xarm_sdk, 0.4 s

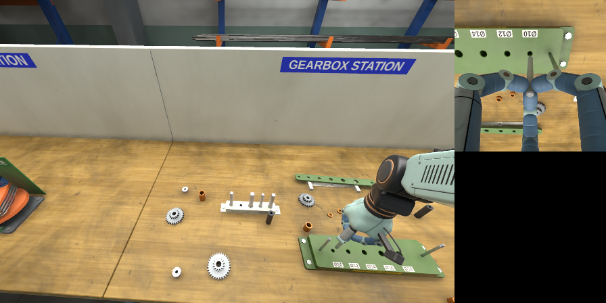R 291 -109 138, 0 0 -100, 50 87 0, 5, tips 0 -11 132, 9 5 131, -9 5 132. Base. Camera 58 215 646, 75 4 -66, 6 -100 0
arm.set_servo_cartesian([290.6, -109.3, 138.1, -179.9, -0.2, 150.2])
arm.set_gripper_position(27)
arm.move_thumb(0.0, -10.5, 131.7)
arm.move_index(8.9, 4.8, 131.5)
arm.move_middle(-8.9, 5.0, 131.7)
base.move(0.0, 0.0, 0.0)

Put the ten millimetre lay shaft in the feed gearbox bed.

arm.set_servo_cartesian([290.4, -109.5, 128.9, -179.9, -0.1, 150.2])
arm.set_gripper_position(0)
arm.move_thumb(0.0, -6.0, 129.0)
arm.move_index(1.8, 0.9, 126.4)
arm.move_middle(-1.7, 1.0, 126.3)
base.move(-0.2, -0.1, 0.0)
